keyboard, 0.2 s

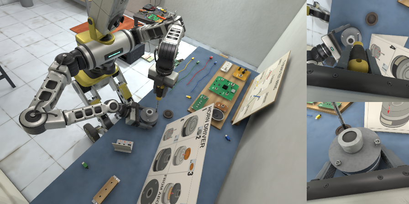R 49 733 494, 86 50 7, 8 0 -100, 92. L 83 544 508, 0 100 -1, 88 0 -48, 32. Base. Camera 1538, 8 77 64, 99 -10 0

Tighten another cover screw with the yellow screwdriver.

R> x4 L> d1 q26 x15
